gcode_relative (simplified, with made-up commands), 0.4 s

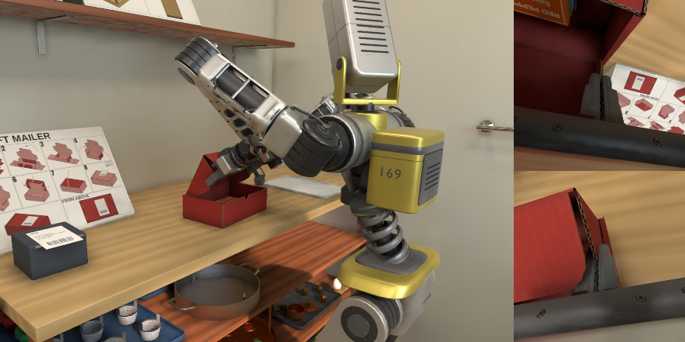R 480 -117 992, 77 7 -63, 7 -100 -2, 2. L 457 91 991, 76 10 -64, -16 99 -3, 2. Base. Camera -361 889 1274, 62 -76 -21, -77 -63 3

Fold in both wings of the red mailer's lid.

T1 G91 G1 X-0.7 Y-1.8 Z-6.3 A-1.0 B-4.1 C2.7 S14.8
T2 G91 G1 X-0.3 Y2.2 Z-5.7 A1.9 B-3.6 C-2.9 S0.0
